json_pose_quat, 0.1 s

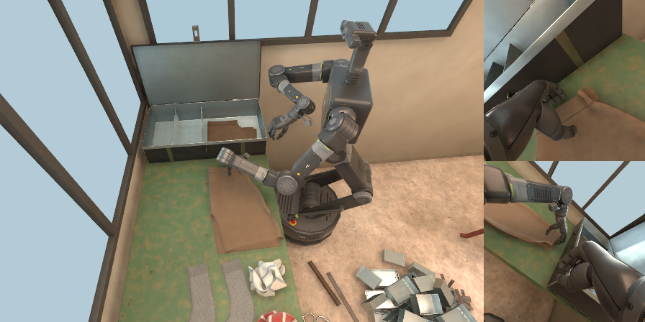R 285 112 978, 16 7 -98, 89 42 18, 10, tips 15 34 125, 21 59 126, 4 60 125, -12 60 122, -28 62 109. L 506 255 831, -3 7 -100, -33 94 8, 62, tips 15 -8 124, 21 -85 125, 4 -85 125, -13 -86 121, -28 -88 110. Base. Camera 244 1081 1933, 14 -62 -77, -97 -22 0
{"right": {"position": [0.285, 0.112, 0.978], "rotation": [0.049, 0.534, 0.841, 0.074], "gripper": 0.010, "thumb": [0.015, 0.034, 0.125], "index": [0.021, 0.059, 0.126], "middle": [0.004, 0.060, 0.125], "ring": [-0.012, 0.060, 0.122], "little": [-0.028, 0.062, 0.109]}, "left": {"position": [0.506, 0.255, 0.831], "rotation": [0.008, 0.170, -0.985, -0.038], "gripper": 0.062, "thumb": [0.015, -0.008, 0.124], "index": [0.021, -0.085, 0.125], "middle": [0.004, -0.085, 0.125], "ring": [-0.013, -0.086, 0.121], "little": [-0.028, -0.088, 0.110]}, "base": [0.000, 0.000, 0.000]}

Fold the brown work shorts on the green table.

{"right": {"gripper": 0.011, "little": [-0.027, 0.062, 0.109]}, "left": {"position": [0.506, 0.254, 0.824], "rotation": [0.009, 0.172, -0.984, -0.042], "index": [0.021, -0.086, 0.125], "middle": [0.004, -0.086, 0.125]}}
